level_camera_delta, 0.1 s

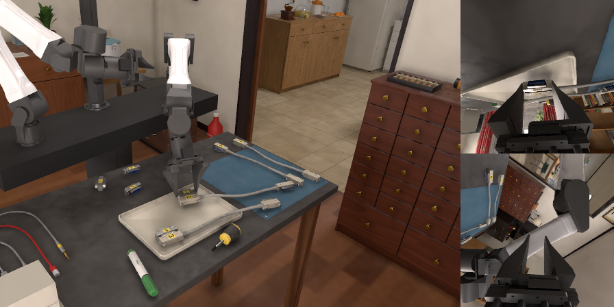R -203 320 1067, 86 13 49, -12 -89 45, 29. L -79 591 887, 24 83 -50, 91 -3 40, 54. Camera 617, 4 46 89, 100 -8 0

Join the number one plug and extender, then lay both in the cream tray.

R500500500500500500499 L500506499500500500490
